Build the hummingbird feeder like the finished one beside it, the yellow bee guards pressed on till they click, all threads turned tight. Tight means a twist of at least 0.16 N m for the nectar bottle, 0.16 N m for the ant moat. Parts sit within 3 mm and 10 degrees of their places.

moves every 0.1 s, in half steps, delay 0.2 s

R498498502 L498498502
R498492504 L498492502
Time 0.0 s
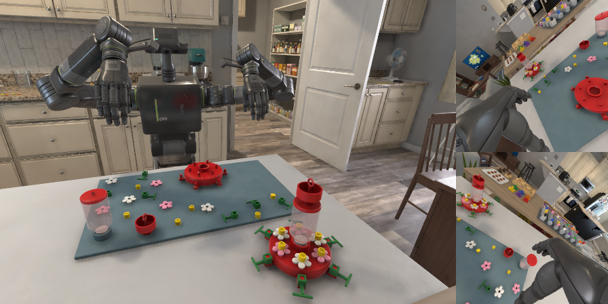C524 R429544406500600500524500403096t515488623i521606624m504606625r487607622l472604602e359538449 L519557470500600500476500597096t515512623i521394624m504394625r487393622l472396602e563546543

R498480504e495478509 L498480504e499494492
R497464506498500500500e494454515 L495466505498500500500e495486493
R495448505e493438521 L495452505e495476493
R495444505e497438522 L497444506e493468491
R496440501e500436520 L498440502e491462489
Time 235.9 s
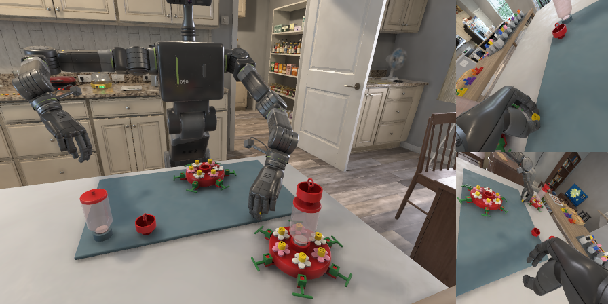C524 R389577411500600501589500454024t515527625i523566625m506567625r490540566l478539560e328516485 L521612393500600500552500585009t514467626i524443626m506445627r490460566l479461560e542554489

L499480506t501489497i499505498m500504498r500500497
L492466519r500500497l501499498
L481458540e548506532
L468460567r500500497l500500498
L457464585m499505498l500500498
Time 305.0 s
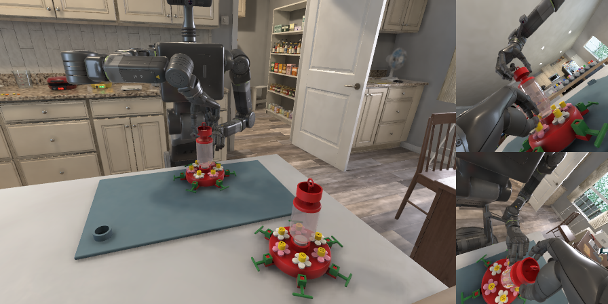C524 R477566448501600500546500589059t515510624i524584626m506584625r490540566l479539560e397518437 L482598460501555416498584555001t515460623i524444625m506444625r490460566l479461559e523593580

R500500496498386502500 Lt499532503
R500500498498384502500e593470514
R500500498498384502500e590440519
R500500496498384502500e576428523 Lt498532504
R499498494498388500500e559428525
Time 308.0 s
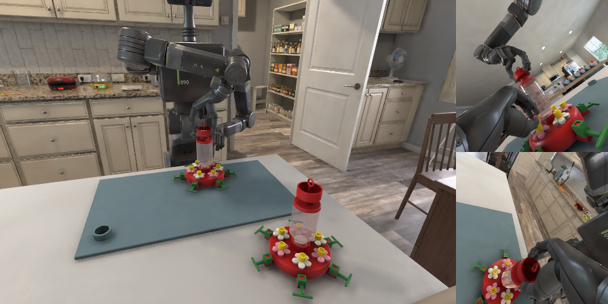C524 R478567448500600500412500548046t515516624i524577625m507577625r490540565l478539559e428505442 L482598460500554416498584554002t515461623i524444625m506444625r490460566l479461559e523593580

R500504496500600498500t503527494i499485498m500486497r500500497l501501497
R500504496502604498500i499484497m500486496 L500520498
R500504496502604500500r500500497l500500498
R500504496500602500500
R500504496500604500500i498485497r500501497l500500498 Lt497534503
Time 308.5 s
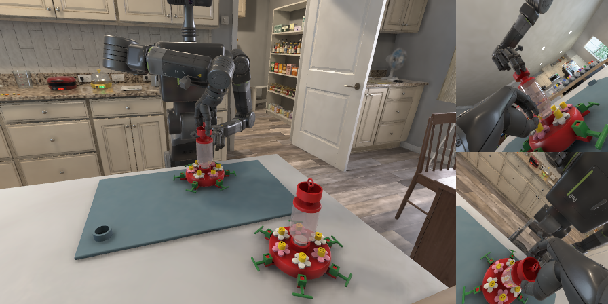C524 R478567448500600500471500596044t515518624i524576625m506577625r490540560l479540554e413509438 L482598460500554416498584554002t515461623i524444625m506444625r490460566l479461559e523593580

R500504496500604498500
R500504496500604498500
R500504496500602498500r499501499l500501499 Lt498534503
R500506496500604500500
R500506496500604500500
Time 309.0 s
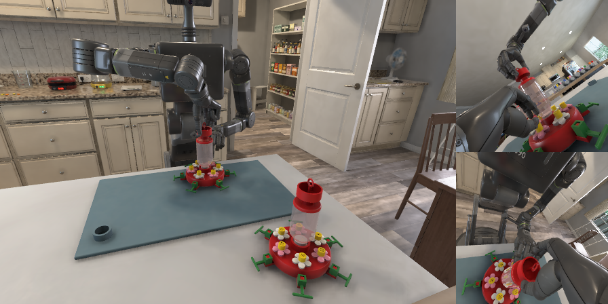C524 R478567448500600500554500584044t515517624i524576625m506576625r490541557l479540552e391510438 L482598460500554416498584554002t515461623i524444625m506444625r490460566l479461559e523593580

R500504496498604500500r500501499l500501499
R501504494496602500500
R499506492488592497500
R497508492484580500500
R497506496490588501500
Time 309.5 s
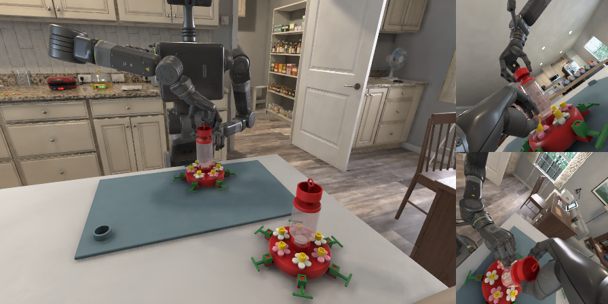C524 R478567448499600499599501514044t516517624i524576625m506576625r490542556l478541551e380496443 L482598460501554416498584554002t515461623i524444625m506444625r490460566l479461559e523593580

R500504496504612499500
R502504496511626493500
R503504494507624493500t500527493m500487497r500501500
R502504496500612498500
R502504496498606502500
